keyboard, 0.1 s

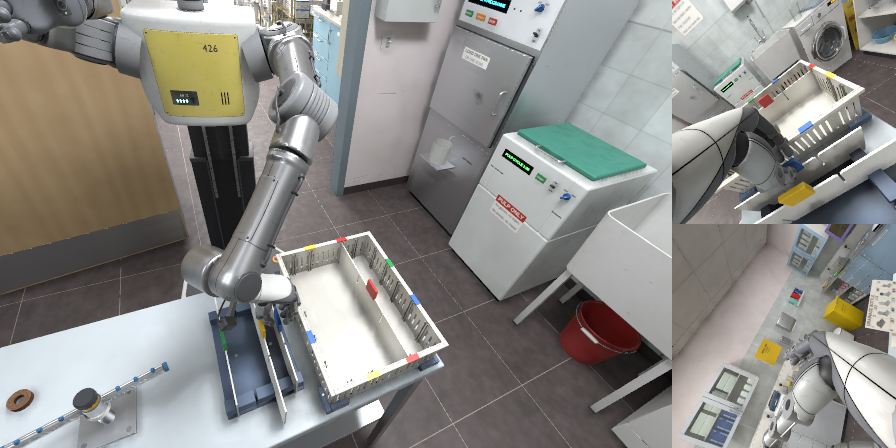R -312 92 447, 80 -14 -58, -57 10 -82, 104, tips 9 -10 133, 25 112 135, 7 113 135, -11 113 131. L -62 656 376, 0 100 0, -91 0 -41, 15, tips 16 -34 134, 25 -66 136, 6 -66 135, -11 -67 132. Camera 787, 7 68 73, 99 -10 0

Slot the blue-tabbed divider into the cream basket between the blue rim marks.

L> f4
